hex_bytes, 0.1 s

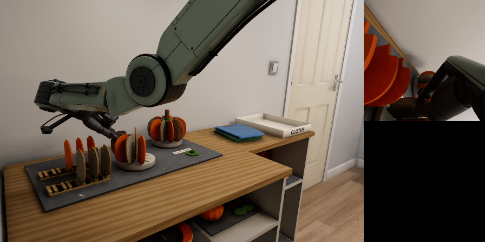R -230 262 842, 64 73 23, -13 -20 97, 0, tips 20 45 149, 23 63 151, 8 53 80, -13 50 72. Base. Camera 386, 1 24 97, 100 -2 0

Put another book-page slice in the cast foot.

8117FC810800800800FFF800800800800800800800800800800800800800800800
